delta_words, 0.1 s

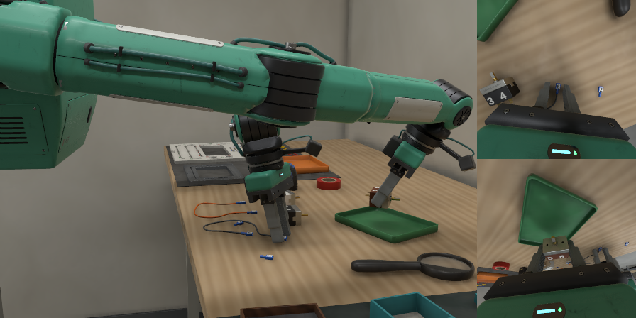R 275 266 947, -44 87 22, -42 1 -91, 45. L 75 316 882, 20 97 -9, -42 0 -91, 27. Camera 1150, 0 20 98, 100 1 0

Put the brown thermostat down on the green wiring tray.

R right 0 tipaway 0 close 10 L left 1 down 2 near 2 tipaway 0 open 1
